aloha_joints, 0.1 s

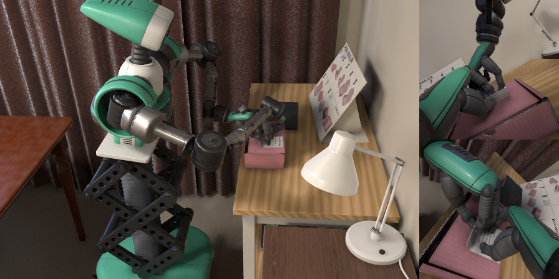R joints 79 22 -79 86 90 -59 -30, 482 81 878, 0 0 -100, 3 100 0, 26, tips 16 26 124, 23 67 125, 6 67 124, -10 40 64, -21 39 57. L joints 72 59 -108 137 146 72 -69, 445 83 892, 65 -22 -73, -74 5 -67, 0, tips 15 -37 124, 23 -50 125, 6 -48 125, -10 -43 56, -22 -42 51. Torso joints 235. Base. Camera 514 -1415 1798, -15 84 -52, 99 14 -5
[1.261, 1.024, -1.892, 2.396, 2.555, 1.260, -1.205, 0.00, 0.015, -0.037, 0.124, 0.023, -0.050, 0.125, 0.006, -0.048, 0.125, -0.010, -0.043, 0.056, -0.022, -0.042, 0.051, 1.378, 0.379, -1.379, 1.508, 1.566, -1.038, -0.523, 0.27, 0.016, 0.026, 0.124, 0.023, 0.067, 0.125, 0.006, 0.067, 0.124, -0.010, 0.040, 0.064, -0.021, 0.039, 0.057, 0.235, 0.000, 0.000, 0.000]

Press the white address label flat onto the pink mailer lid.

[1.264, 1.025, -1.890, 2.398, 2.560, 1.259, -1.206, 0.00, 0.015, -0.036, 0.124, 0.023, -0.051, 0.125, 0.006, -0.049, 0.125, -0.010, -0.043, 0.055, -0.022, -0.042, 0.051, 1.359, 0.379, -1.383, 1.498, 1.564, -1.020, -0.541, 0.32, 0.015, 0.024, 0.125, 0.024, 0.069, 0.125, 0.007, 0.069, 0.125, -0.010, 0.040, 0.065, -0.021, 0.039, 0.058, 0.234, 0.000, 0.000, 0.000]
